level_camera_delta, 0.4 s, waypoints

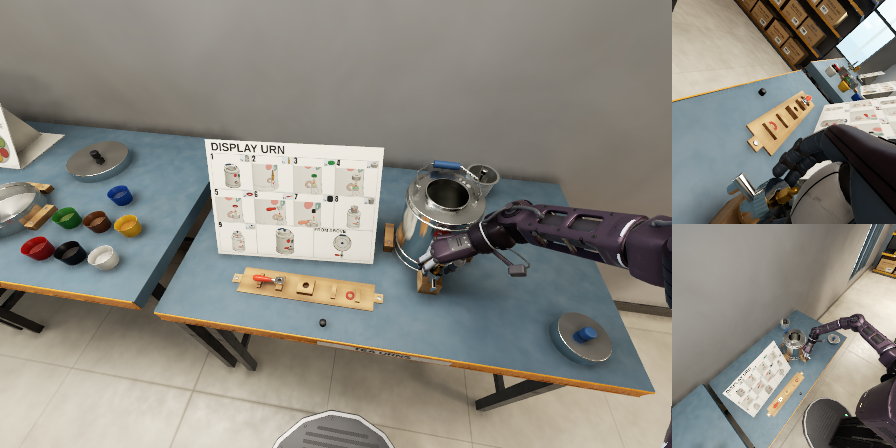R 225 581 331, -9 99 5, -100 -8 -2, 36, tips 12 15 105, 20 64 106, 6 63 105, -8 34 55, -18 33 50. Base. Camera 675, 0 78 63, 100 0 0

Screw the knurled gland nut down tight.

R500500500500500500489t500506500i500494500m500495500r500500500l500500500 B499501500
